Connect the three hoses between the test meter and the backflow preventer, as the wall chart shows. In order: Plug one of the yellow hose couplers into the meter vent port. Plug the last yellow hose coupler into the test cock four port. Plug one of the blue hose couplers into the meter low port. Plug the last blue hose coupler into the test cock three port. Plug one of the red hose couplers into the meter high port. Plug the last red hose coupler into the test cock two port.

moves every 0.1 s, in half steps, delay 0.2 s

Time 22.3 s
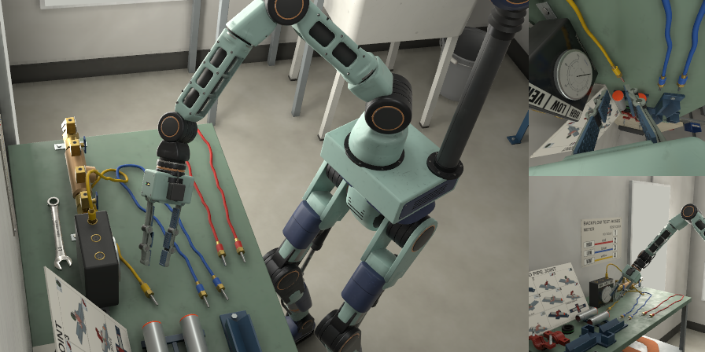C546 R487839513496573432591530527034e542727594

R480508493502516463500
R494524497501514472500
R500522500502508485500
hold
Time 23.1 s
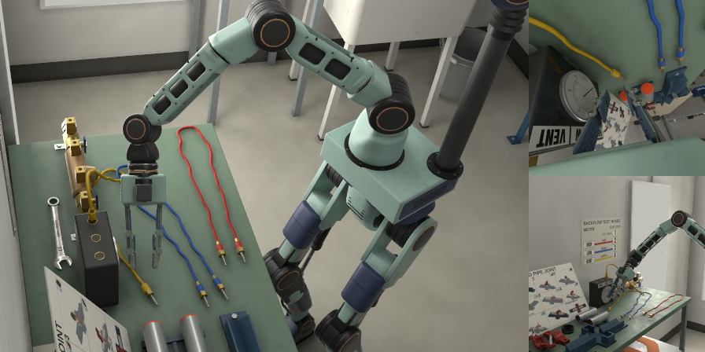C546 R482842512510573433599500514034e536735586

R502562482499496501500
R502556487500496503500
R503546492
R502534496
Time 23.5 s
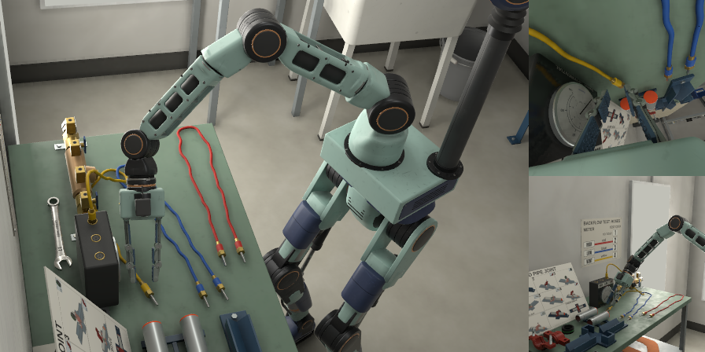C546 R483853509512573433598500517034e532743584

R500518500
R500510500500500500490
R500510500501500499490
R500510500501500501490
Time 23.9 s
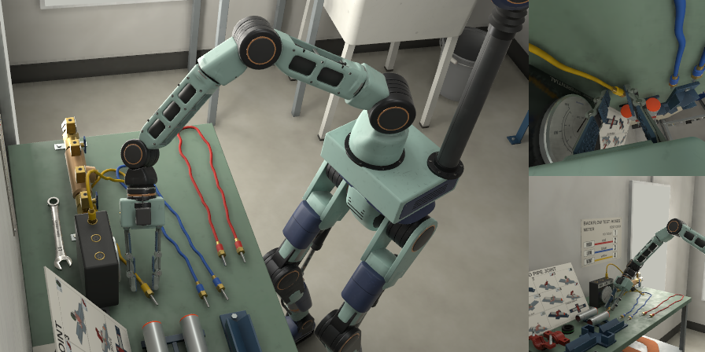C546 R483857508512573432598500518034e530746584

R501510501501500501471
hold
hold
hold
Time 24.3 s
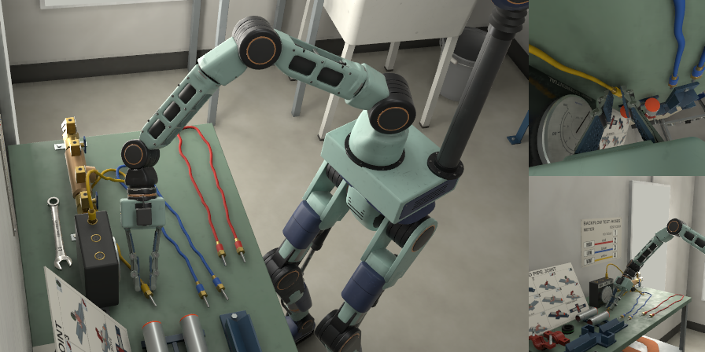C546 R483857508512573432598501518017e530746584

hold
hold
hold
R513474505501500504500
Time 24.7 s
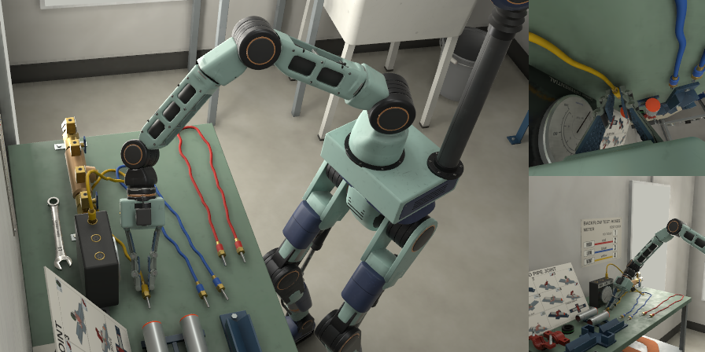C546 R483857508512573432598501518015e530746584

R528440513498500510500
R540418529496496520500
R549422550497494530500
R544432569500492535500
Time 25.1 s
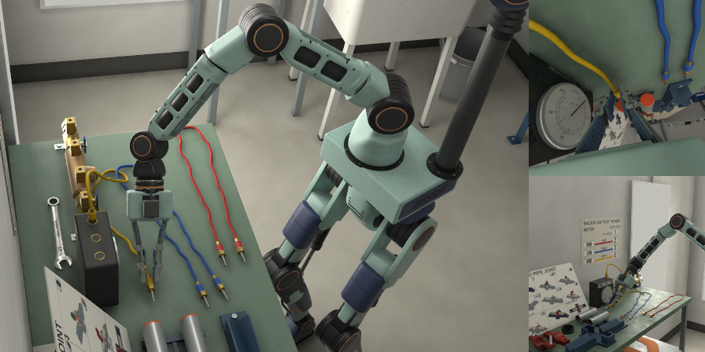C546 R488847511506573432598510519014e537734589

R536440581502490541500
R520448590505490544500
R508452595508490544500e573454580
R491456597509490543500e568464571
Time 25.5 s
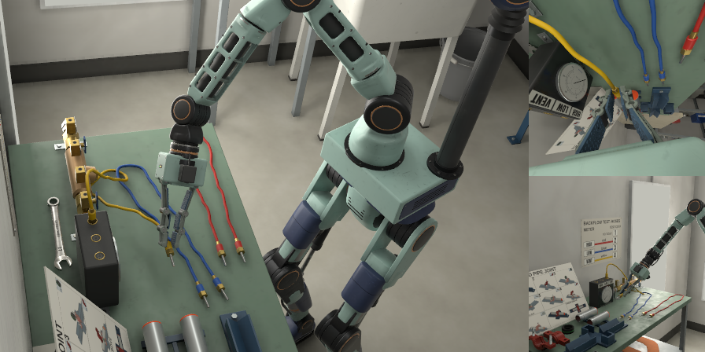C546 R496834528487573433589538525014e553717605

R476460598512490543500
R464464597517490542500
R459466597518492538500
R457468596520494536500
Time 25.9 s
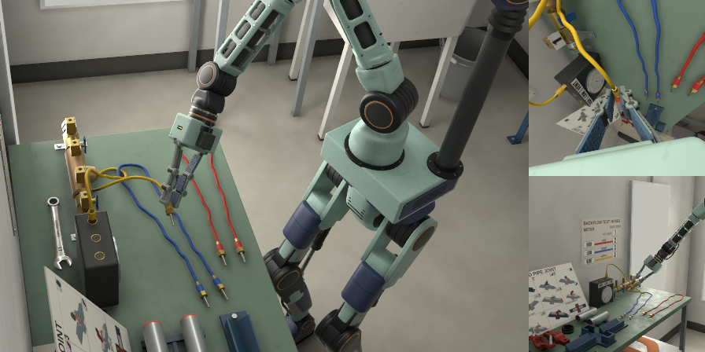C546 R492825549468572438570561536014e567710618

R455468596522494536500
R455470596527494535500
R450470594531494534500
R444470589533494533500
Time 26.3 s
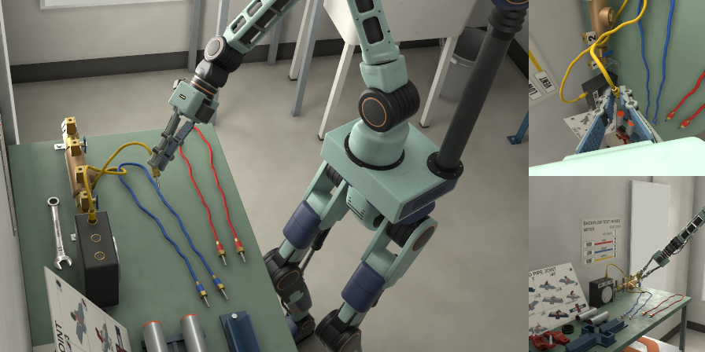C546 R483818570452571449550570551014e576707624

R435472583535494530500
R426474576538494527500
R416476568540494523500
R410480558541494522500
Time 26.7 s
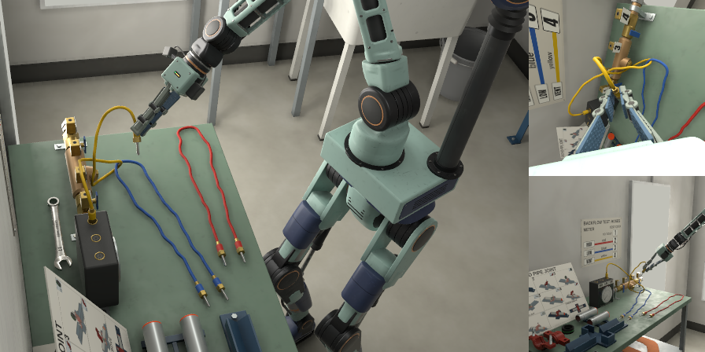C546 R469812588439570464531563571014e578707625

R404484549542494519500
R402486547543496518500
R403488542543496515500
R409494537542496513500
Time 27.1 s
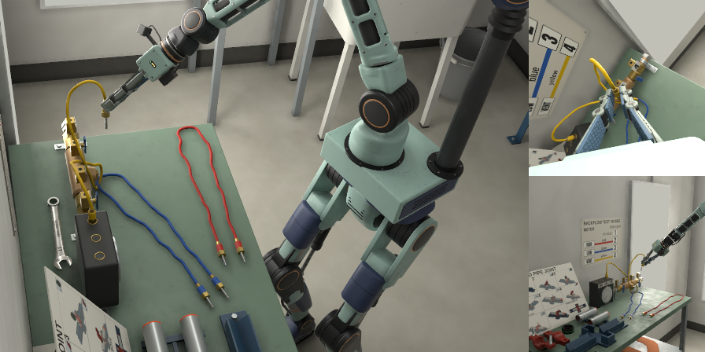C546 R449808600431570482519542589014e568709616

R422502530539496510500
R452522519529498506500
R484536506518500502500
R499530501510502502500
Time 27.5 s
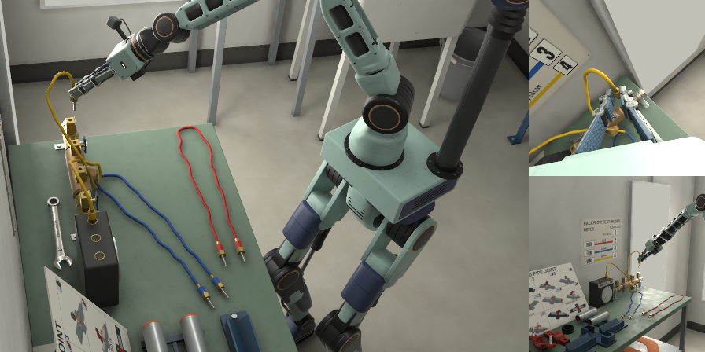C546 R433809607426568498514518597014e557713604

hold
hold
hold
hold
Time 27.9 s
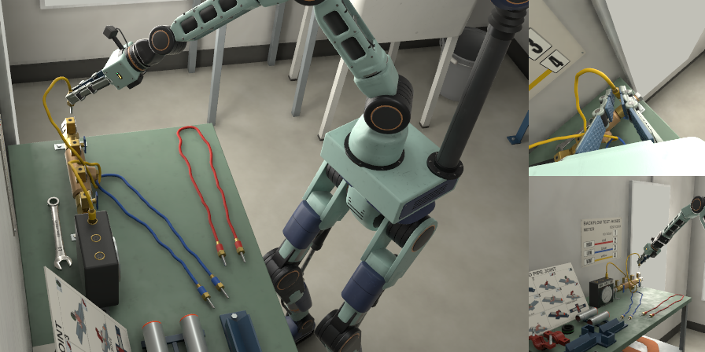C546 R432812607426567502515513598014e555715602

R497510497504500499500
R493518495510500499500
R495522494508500500500
R499520499
R497518503
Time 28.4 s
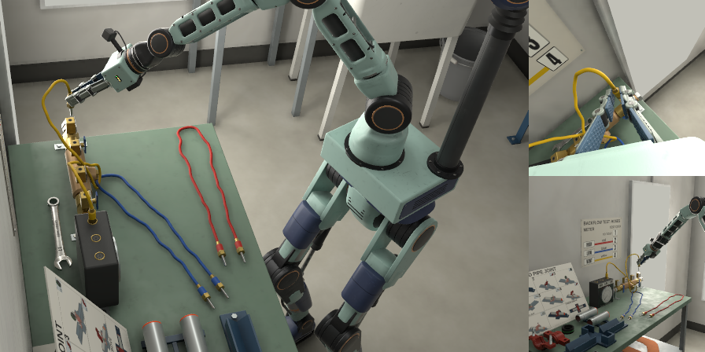C546 R432815606426567504514509599014e553716599

R494516503
R496518498
R500518500
hold
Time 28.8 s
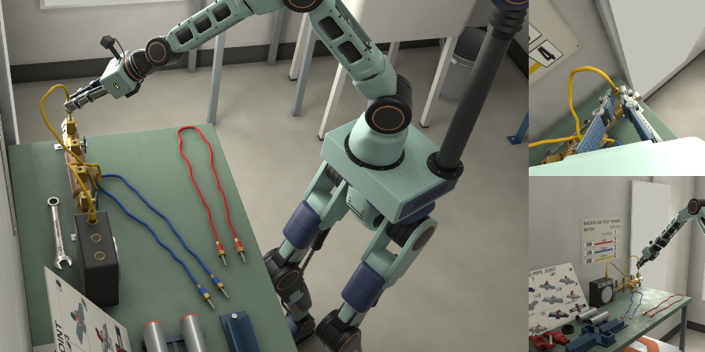C546 R431819607426567505514509599014e551718600

R501506499
hold
hold
R501522499
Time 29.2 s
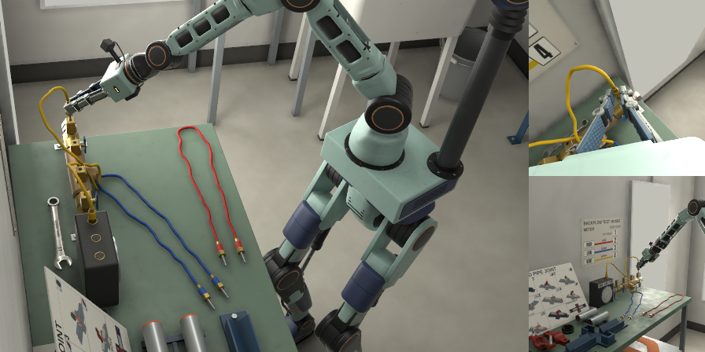C546 R431820607426567505514508599014e550719601

R501538499
R501554499
R501566499
R500578500
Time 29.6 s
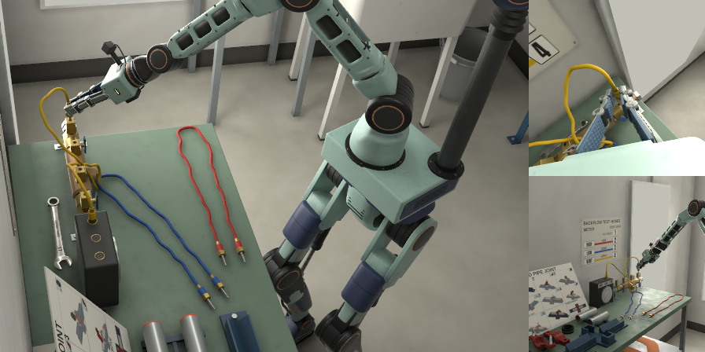C546 R431822607424565506514508599014e549720603

R500588500
R500580500
R500570500
hold
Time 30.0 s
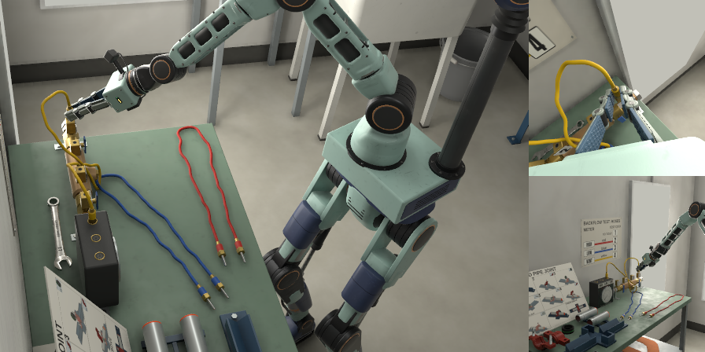C546 R431827607422563507514506599015e547723606

R500558500
R500552500
R501526499
R500500497
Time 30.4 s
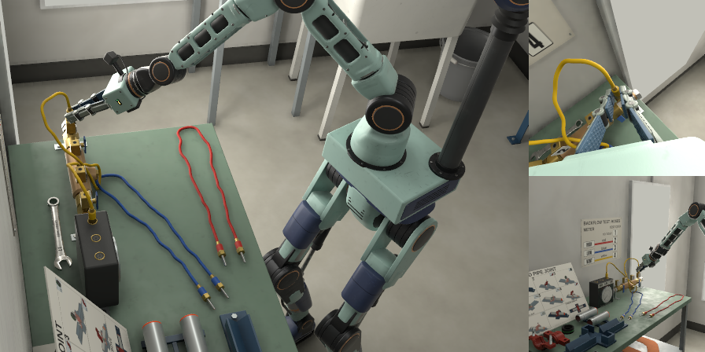C546 R431827607422563507514506599014e546723606

R500494497
hold
hold
R500498497497500500519
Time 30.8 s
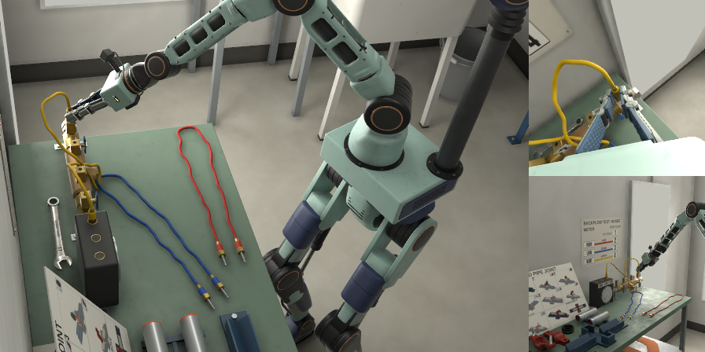C546 R431827607426567506514506599014e547722602

R500500500
R500502500497500500500
hold
R500502500
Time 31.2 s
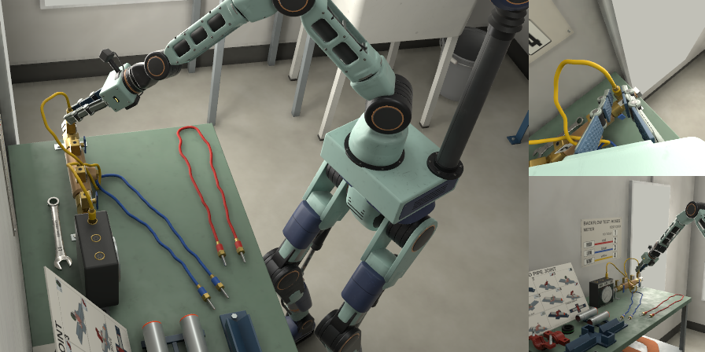C546 R431827606426567506514506599033e547722602

hold
hold
hold
R524476497497498500494
R553456490493498501500
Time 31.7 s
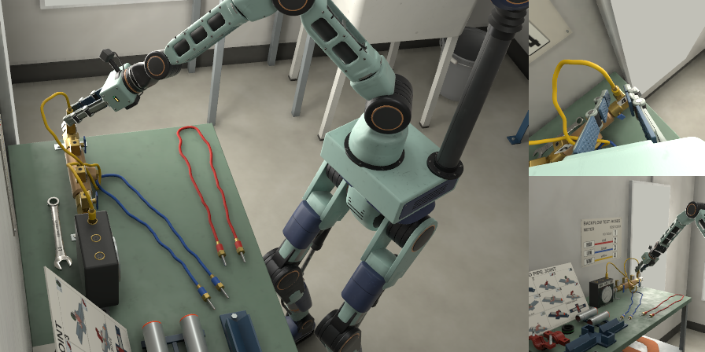C546 R431827606426567506514507599034e547722602

R569460466483500499500
R569484437475500496500
R565506417469498493500
R562516408465496491500
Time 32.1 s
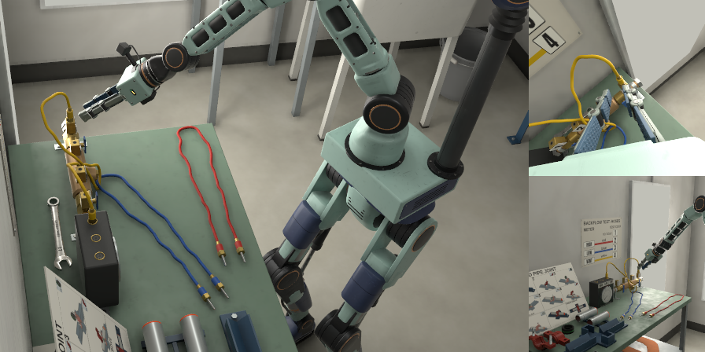C546 R444820599427568498514518597028e559713608

R561520406459496488500
R562522405455498484500
R566522407453498478500
R569520410452496474500
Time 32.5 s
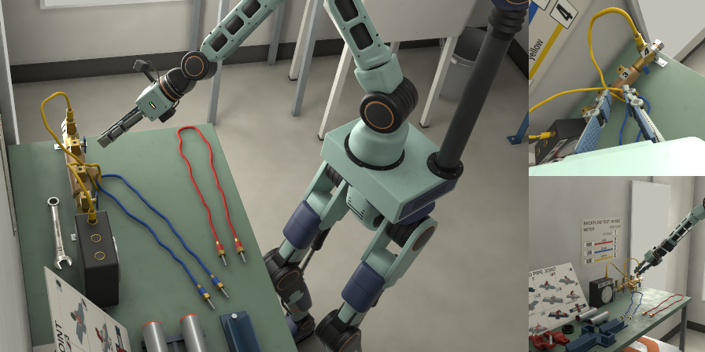C546 R458824579433570477515543589028e562714620

R573518414451498467500
R577516416452498460500
R582518414454498453500
R582520417460498447500e478512491
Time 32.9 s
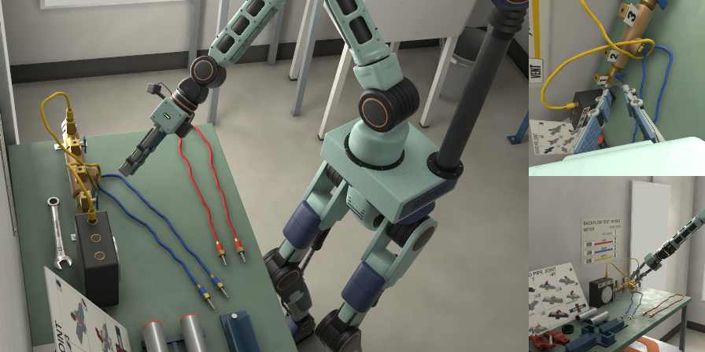C546 R474828561450572452527566570028e563720631

R581520420467498443500e469502460
R581520420474496442500
R583522422483498440500
R586524425491498437500
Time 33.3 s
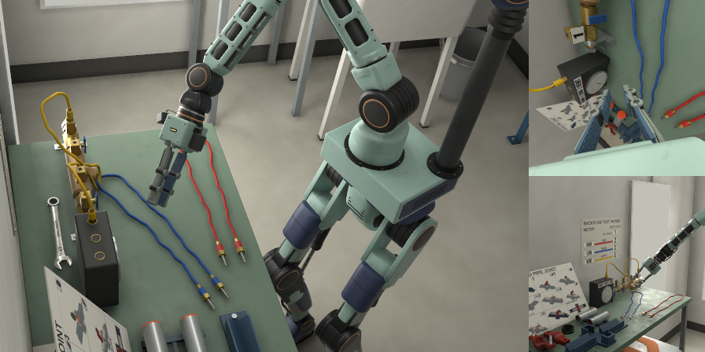C546 R491832543480572433554565553028e557721625

R586524425497498438500
R582524430503498438500
R577526435510498442500
R566528445515496448500
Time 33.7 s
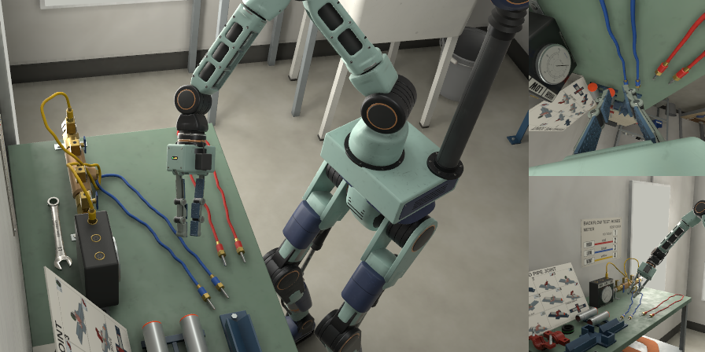C546 R510837527515571431578535552028e548723610

R546532464516496458500
R521536484516498470500
R506524497509500483500
R501510499
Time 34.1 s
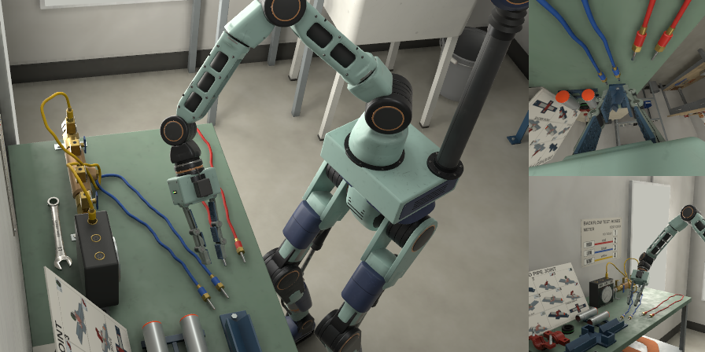C546 R520843519538569439583502555028e540730596

hold
hold
R503522494501498501500
R508542488501496501500
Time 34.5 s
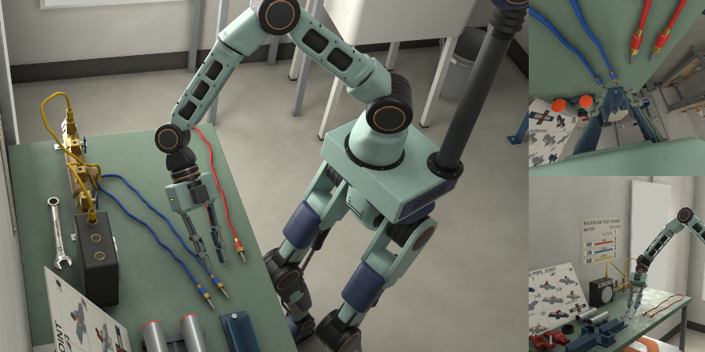C546 R520845519540569440583500555028e539731595

R509552486500496500500e475538496
R508548490499496501500
R504538496
R501530499
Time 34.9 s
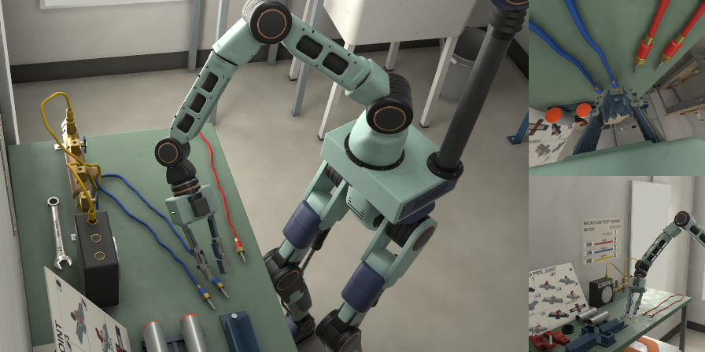C546 R522854516542569441582500558028e534738593

R499516501
R499512501503502500490
R499512501503502500490
R499512501501500501490
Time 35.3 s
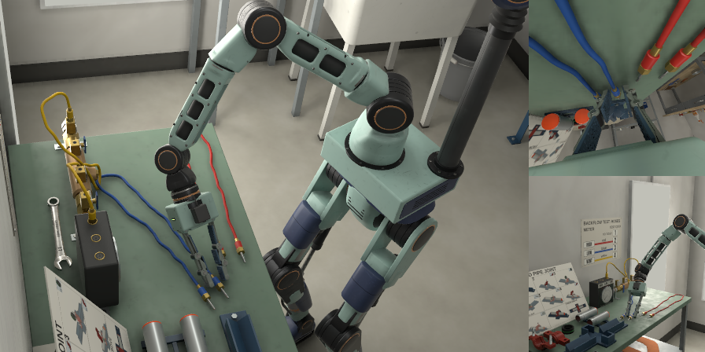C546 R522857516542569441581500558028e533741593

R500512503501500501475
hold
hold
hold
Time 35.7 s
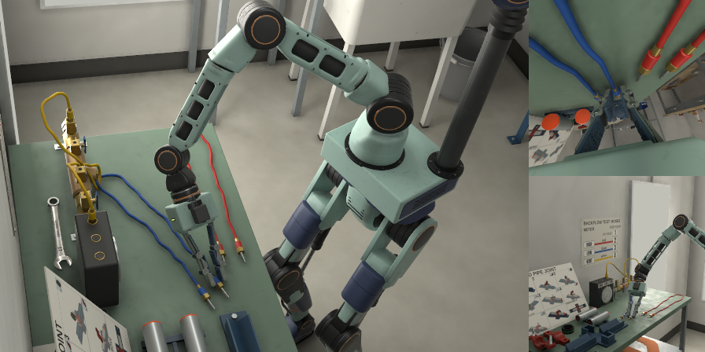C546 R522857516542569441581501558016e532741593

hold
hold
hold
hold
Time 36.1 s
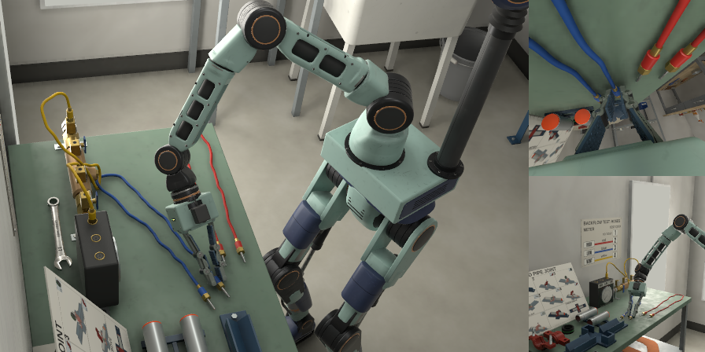C546 R522857516542569441581500558014e532741593

hold
R496472501500502506500
R490432501495502510500
R482402489492502512500
R470400476492502512500
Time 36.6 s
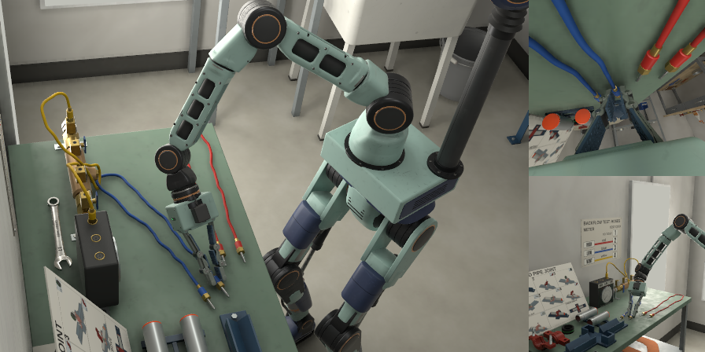C546 R521853516539570440582503557014e536735595

R460404466492502512500
R455406460492504512500
R454410458495504513500
R452410457495504513500e524474491
